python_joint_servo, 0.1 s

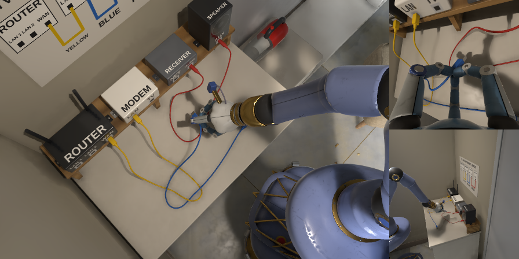R joints 19 27 11 131 136 22 -8, 555 0 93, 64 22 -73, -49 -62 -62, 1, tips 0 -10 132, 5 3 130, -8 6 133. Torso joints 478. Camera 408 256 996, 15 -24 -96, -86 -51 -1
arm.servo_j([0.340, 0.471, 0.194, 2.293, 2.372, 0.386, -0.142])
arm.gripper.move(0.001)
arm.move_thumb(0.000, -0.010, 0.132)
arm.move_index(0.005, 0.003, 0.130)
arm.move_middle(-0.008, 0.006, 0.133)
torso.move(0.478)

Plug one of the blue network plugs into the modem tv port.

arm.servo_j([0.406, 0.633, 0.177, 2.303, 2.358, 0.835, -0.316])
arm.gripper.move(0.000)
arm.move_thumb(0.000, -0.002, 0.126)
arm.move_index(-0.001, -0.001, 0.125)
arm.move_middle(0.002, -0.001, 0.124)
